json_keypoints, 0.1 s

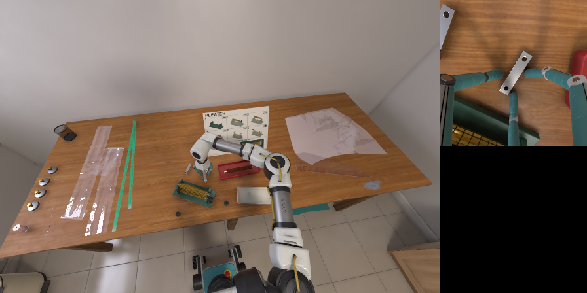R 621 -15 812, 0 0 -100, -50 -87 0, 39, tips 0 -26 199, 23 13 200, -23 13 200. Camera 164 -20 1762, 57 -12 -82, -20 -98 0
{"arm": {"points": [620.5, -14.9, 931.9, 635.7, 10.4, 811.8, 605.8, -41.1, 811.9], "thumb": [0.0, -25.7, 199.1], "index": [22.7, 13.4, 199.7], "middle": [-22.8, 13.3, 199.5]}}

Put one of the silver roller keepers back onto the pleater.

{"arm": {"points": [620.7, -15.0, 931.0, 631.5, 2.8, 811.0, 610.4, -33.6, 811.1], "thumb": [0.0, -15.7, 199.1], "index": [12.6, 7.4, 199.7], "middle": [-12.8, 7.3, 199.5]}}
